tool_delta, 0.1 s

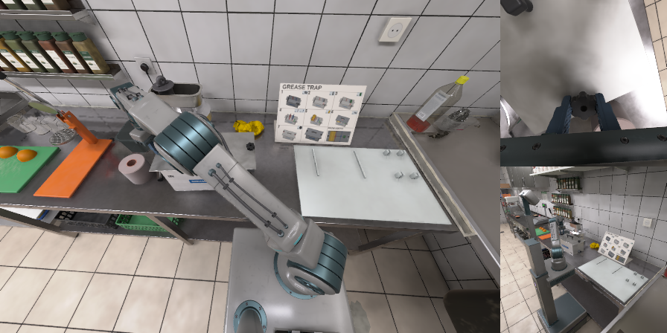R -364 512 460, 0 100 0, -36 0 -93, 32. Base. Head 3 54. Camera 705, 0 81 58, 100 0 0

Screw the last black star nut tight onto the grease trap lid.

R500500500500500500513 B500500500
